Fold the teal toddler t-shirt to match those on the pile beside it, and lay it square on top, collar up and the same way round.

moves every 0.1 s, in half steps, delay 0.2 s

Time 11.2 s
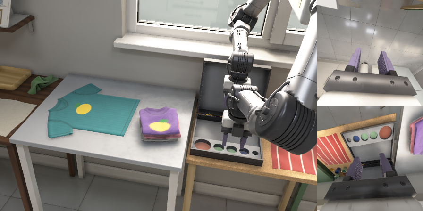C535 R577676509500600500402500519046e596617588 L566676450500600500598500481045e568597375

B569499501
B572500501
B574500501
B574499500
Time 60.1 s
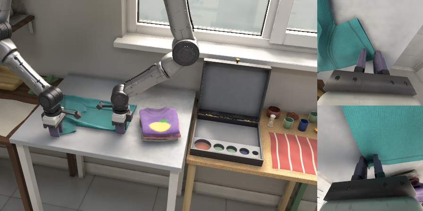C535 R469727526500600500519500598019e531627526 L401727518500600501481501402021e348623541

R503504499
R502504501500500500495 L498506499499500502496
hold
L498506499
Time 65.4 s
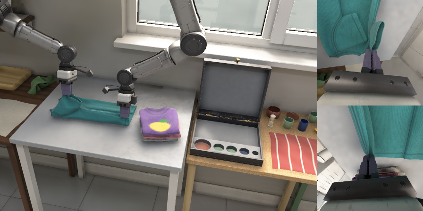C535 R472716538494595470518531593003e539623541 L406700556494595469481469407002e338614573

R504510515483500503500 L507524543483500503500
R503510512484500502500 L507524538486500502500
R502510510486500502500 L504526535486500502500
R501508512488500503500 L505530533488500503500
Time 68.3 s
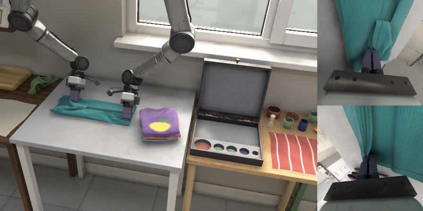C535 R473723545489582444516557581003e529625550 L407722575489582443484442420002e363622583

L500498504
L502498510
R501500503 L503498512
L504500511
L503500508
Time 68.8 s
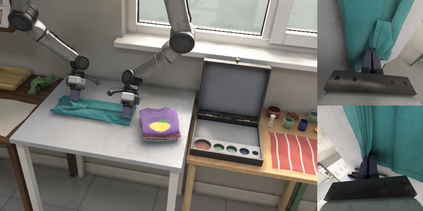C535 R473723545489582444516557581003e529625550 L407722576489582444484443420002e363622583

R499500502 L503498508
L503498508
R501500503 L503498508
Re499496508 L502500505
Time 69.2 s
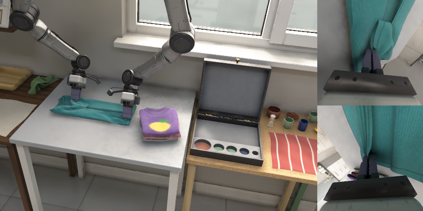C535 R473723546489582444516557581003e529625551 L408721578489582444484443420002e364621584

L501500503
hold
hold
hold
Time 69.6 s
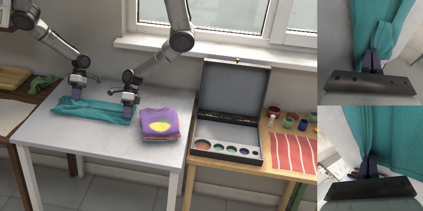C535 R473723546489582444516557581003e529624552 L408721579489582444484442420002e365621584

R500500500498500499514 L500500500500500500514
R500500500498500499511 L500500500500500500512
hold
hold
hold
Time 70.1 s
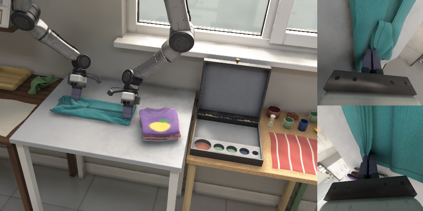C535 R473723546489582444516557580003e529624552 L408721579489582444484443420002e365621584

hold
R500498500 L500498500500500500505
R500496504 L500496504
R502492510500500500510 L502492510500500500510
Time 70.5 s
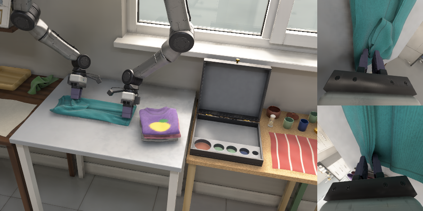C535 R473723546489582444516557580017e529624552 L408721579489582444484443420014e365621584

R502484514499500502500 L504486515
R504480515500500500515 L503480517502500501505
R504478515505498498500 L503476517507500499500
R502478514512498499507 L501476513512500497506e469484515
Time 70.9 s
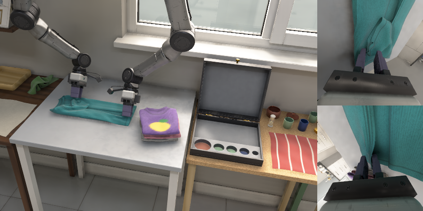C535 R473722547489582444516557580014e530624553 L409720580489582444484442420024e364621585

R502476510516500498500 L500476509517500497500e464484512
R501476507520502496505 L503476508520500496505
R500474504522500495500 L502476505522500495500
R499472502524500495500 L498476504524500495500
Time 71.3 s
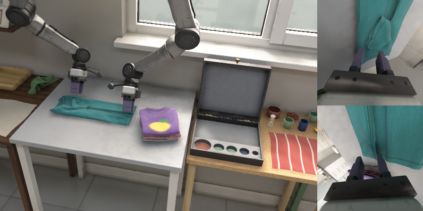C535 R474717551490586449516552584035e535622553 L409715583490586450483449415035e358618588

R500472500526500496500 L498476499524500495500
R499472497524500495500 L501476498522500495500
R499478497519500497500 L502480496518500495500
R499484497512500497500 L499486497512500497500
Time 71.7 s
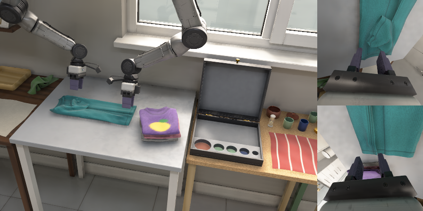C535 R474711551493593464518536591040e541620551 L409710584493593465482464408040e350615587

R501492498 L501494498507500499500
hold
hold
hold
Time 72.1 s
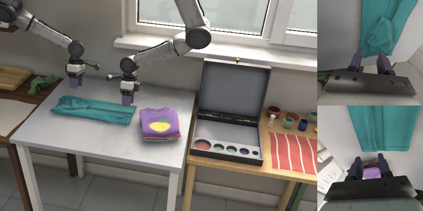C535 R474707551495596474519527595040e544619549 L409707584495597475481474405040e346614586

hold
R498500499
R493498497501500503500
R484498491501498507500e499504482
R479498484502498510500e497508468
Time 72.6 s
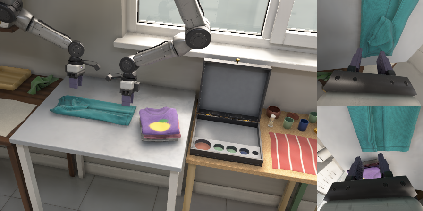C535 R474707551495596474518527595040e544619549 L409707584495597475481474405040e346614586

R472496479503496512500e495510458
R467494476504496515500e494512449
R463494475508496517500e492512439
R465492471508498517500e493510429
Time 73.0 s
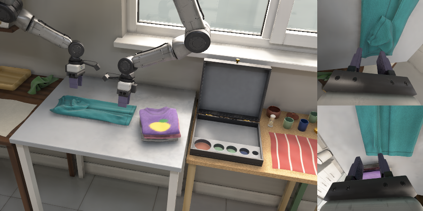C535 R470707548489596475515527595040e543620544 L409707584495597475481474405040e346614586

R467490470510498518500e490506421
R474490471510496516500e491504413 L500500500
R479490469513496515500e489500407
R491492467515496511500e489494403
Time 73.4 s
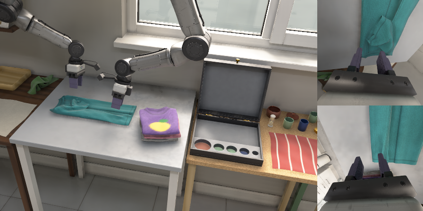C535 R462705542477595480509522597040e541622530 L409707584495597475481474405040e346614586

R501492468516498509500e489486398
R513492466515496505500e490480397
R524494462517496501500e491474399
R533494460517494497500e490468401
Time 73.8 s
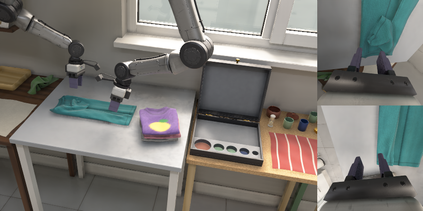C535 R461703535470595489505513599040e539621510 L409707584495597475481474405040e346614586

R545494459516494494500e491462404
R552494458513492491500e491456408
R560494455512490488500e492452415
R562492455511490485500e493452422
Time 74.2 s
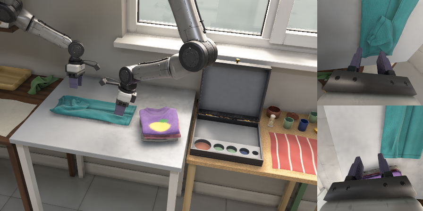C535 R469702527473596498501502600040e538615490 L409707584495597475481474405040e346614586

R563490454509488484500e495452430
R562490455507488484500e495452438
R558490458507488485500e495454447
R554490463507490485500e496458456
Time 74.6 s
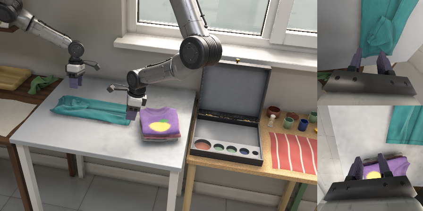C535 R481700518482598503493495600040e537605474 L409707584495597475481474405040e346614586

R545490468504490486500e497464463
R536490474502492490500e497472472
R525492483501494494500e497480481
R516496490500496496500
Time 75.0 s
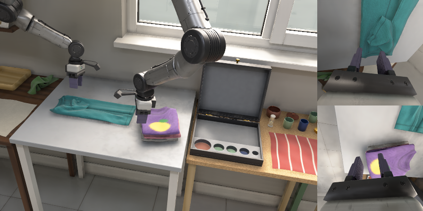C535 R491698511490599506485493599040e536597465 L409707584495597475481474405040e346614586

R506498496
hold
hold
hold
B500499502
